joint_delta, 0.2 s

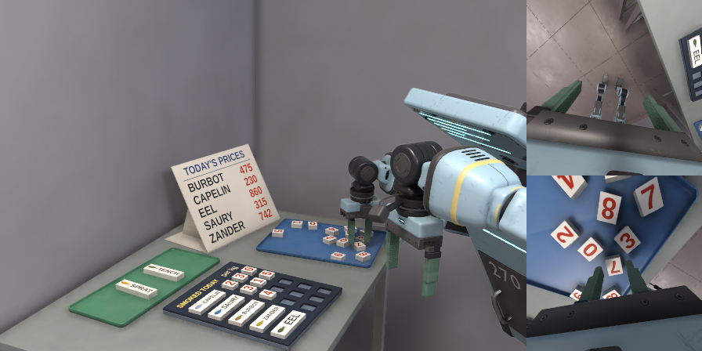R joints -44 48 81 124 82 -99 -95, 175 -588 37, 1 0 -100, -100 4 -1, 40. L joints 145 23 -89 101 -63 96 -100, 428 62 249, 0 0 -100, 0 -100 0, 110. Torso joints 392. Base. Camera 1025 956 741, -32 -90 -28, -94 33 0

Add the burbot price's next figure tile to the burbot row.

R501498483499490513499500 B500500500
